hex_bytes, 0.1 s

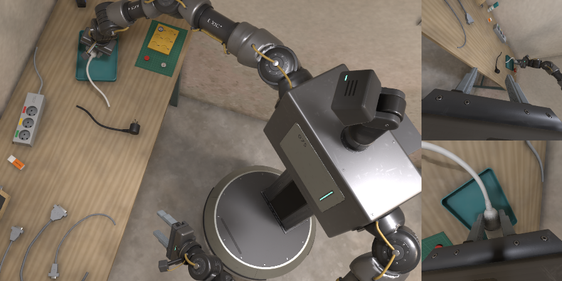R -268 1527 859, -30 95 12, -91 -32 27, 32. L -7 1378 216, -61 49 62, 12 -72 69, 62. Camera 1617, 10 94 33, 99 -10 0

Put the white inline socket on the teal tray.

7FD7D8881800800800FFF8008008008008008006EA
